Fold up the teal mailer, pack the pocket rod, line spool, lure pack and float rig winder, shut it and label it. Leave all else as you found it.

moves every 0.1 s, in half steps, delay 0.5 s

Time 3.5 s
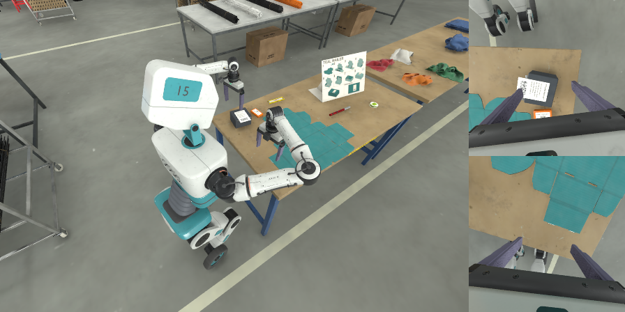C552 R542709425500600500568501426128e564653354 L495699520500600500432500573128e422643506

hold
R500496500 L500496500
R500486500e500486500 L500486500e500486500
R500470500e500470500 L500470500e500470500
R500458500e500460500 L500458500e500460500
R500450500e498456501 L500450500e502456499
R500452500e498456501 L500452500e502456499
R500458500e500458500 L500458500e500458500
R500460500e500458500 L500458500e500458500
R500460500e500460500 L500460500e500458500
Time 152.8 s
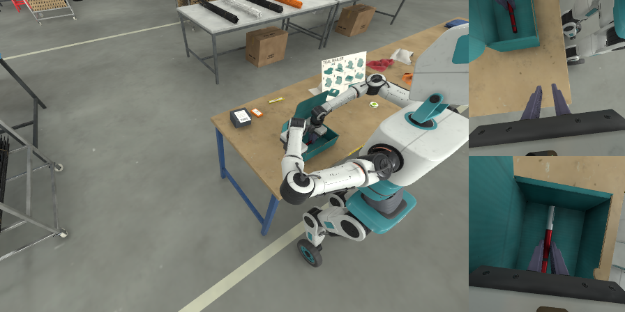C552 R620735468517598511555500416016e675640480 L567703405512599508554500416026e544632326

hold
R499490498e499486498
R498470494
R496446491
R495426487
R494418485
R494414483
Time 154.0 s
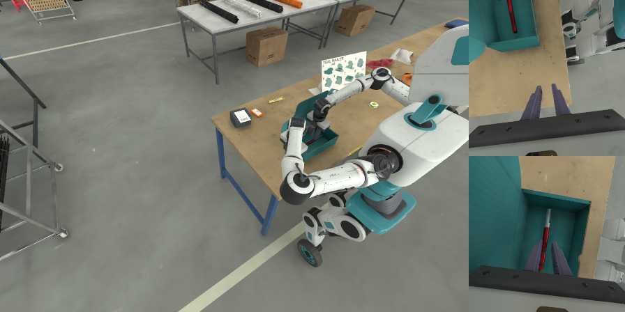C552 R619717465517598512555500417024e676627479 L567703405512599508554500416026e544633326

R544494531502496499540
R587488561503492497540
R602486573501490497540
R601488571501490497540e603480536
R601488569503490497540
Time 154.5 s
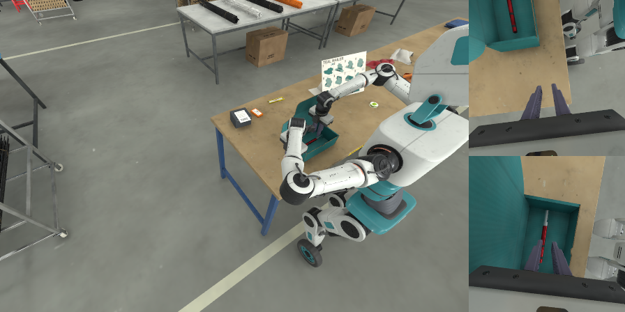C552 R619710464517598511555500416024e676625479 L567703405512599508554500416026e544633326

R603488568505490496540
R603488568503490497525
R601486571502490495500
R601486569502490495500e604496493
R601488569503490497500
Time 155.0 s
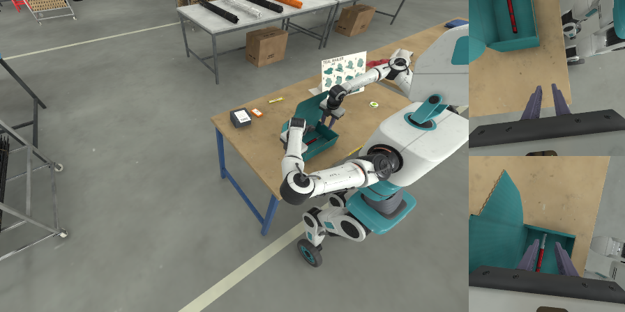C552 R642707480517597515562501421063e703620489 L567703405512599508554500416026e544632326

R599488570505490496500
R599488570505490496500
R599494570503490497500
R601502569502490495500e580520468
R601512569504492494500
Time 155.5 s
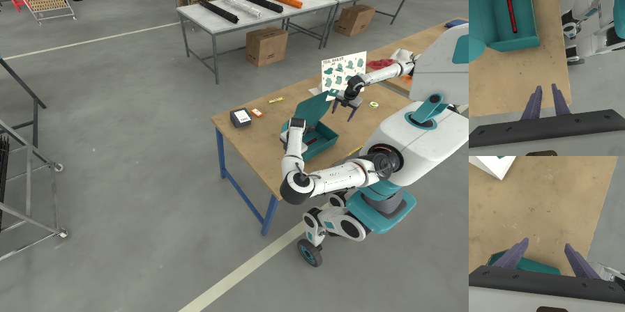C552 R670704500518596520569502428096e734620489 L567703405512599508554500416026e544632326

R598518568505492496500
R599520570505490496500
R599522570504490494500
R598522568504490494500
R598522568505490496500
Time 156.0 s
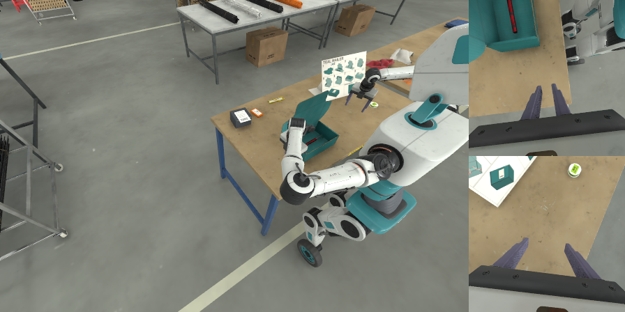C552 R698703519518595524576502435096e759627480 L567703405512599508554500416026e544632326

R599520570505490496500
R599520570505490496500
R596520568505490496500
R597520570505490496500
R597520570505490496500
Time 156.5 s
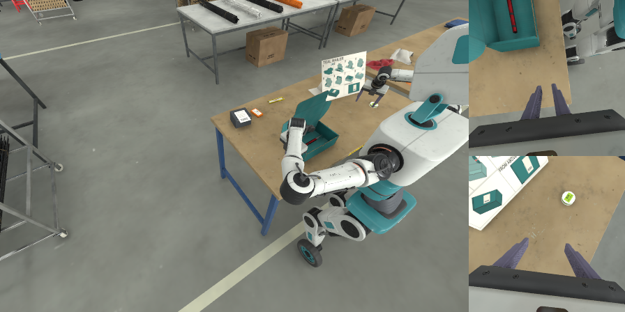C552 R726709538519594529582501443096e772636471 L567703405512599508554500416026e544632326

R591518566505490496500
R554510542
R515502516
hold
hold
